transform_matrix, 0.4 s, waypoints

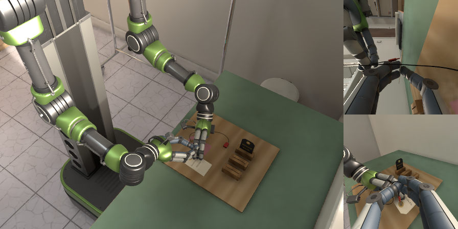R 515 -40 961, 61 72 -34, 76 -64 0, 0, tips 0 -3 146, 12 3 147, -12 3 147. L 528 -19 894, 39 -91 -12, 5 15 -99, 0, tips 0 6 145, 12 -7 146, -12 -7 146. Base. Camera 786 -572 1865, -35 52 -78, 82 58 1
right matrix: 0.220 0.765 0.605 0.515 0.259 -0.644 0.720 -0.040 0.940 -0.002 -0.340 0.961; gripper: 0.000; thumb: 0.000 -0.003 0.146; index: 0.012 0.003 0.147; middle: -0.012 0.003 0.147
left matrix: -0.918 0.046 0.395 0.528 -0.384 0.148 -0.911 -0.019 -0.100 -0.988 -0.118 0.894; gripper: 0.000; thumb: 0.000 0.006 0.145; index: 0.012 -0.007 0.146; middle: -0.012 -0.007 0.146
base: 0.000 0.000 0.000

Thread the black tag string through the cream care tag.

right matrix: 0.220 0.765 0.605 0.515 0.259 -0.644 0.720 -0.040 0.940 -0.002 -0.340 0.960; thumb: 0.000 0.011 0.139; index: 0.012 -0.008 0.141; middle: -0.012 -0.009 0.142
left matrix: -0.918 0.046 0.395 0.528 -0.385 0.148 -0.911 -0.017 -0.100 -0.988 -0.118 0.894; thumb: 0.000 -0.005 0.140; index: 0.012 0.003 0.141; middle: -0.012 0.001 0.142
